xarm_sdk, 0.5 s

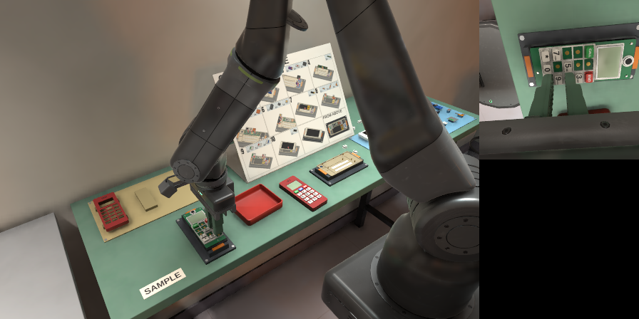R 391 232 47, 0 0 -100, 100 2 0, 14. Base. Camera -87 442 594, 70 -41 -58, -53 -85 -4
arm.set_servo_cartesian([391.0, 232.4, 47.5, 179.8, -0.2, 91.4])
arm.set_gripper_position(107)
base.move(0.0, 0.0, 0.0)

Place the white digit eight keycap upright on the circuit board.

arm.set_servo_cartesian([395.6, 200.5, 61.2, 179.9, 0.0, 88.9])
arm.set_gripper_position(137)
